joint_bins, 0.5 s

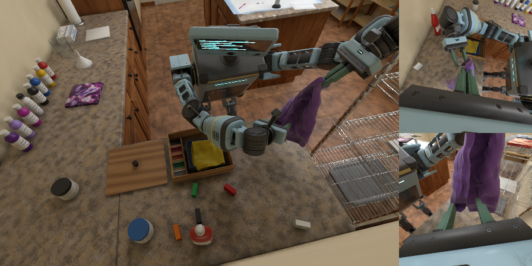R joints 127 0 -61 38 136 -97 -83, 548 79 1169, -49 76 -42, 75 61 24, 46. L joints 152 26 -64 45 126 -110 -41, 537 177 1343, 1 -71 -71, -100 -1 0, 3. Torso joints 362. Base. Camera 933 -282 1763, -57 7 -82, 19 98 -5

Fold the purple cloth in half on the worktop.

126 130 128 134 128 130 130 14 128 128 128 128 128 128 128 7 128 128 128 128
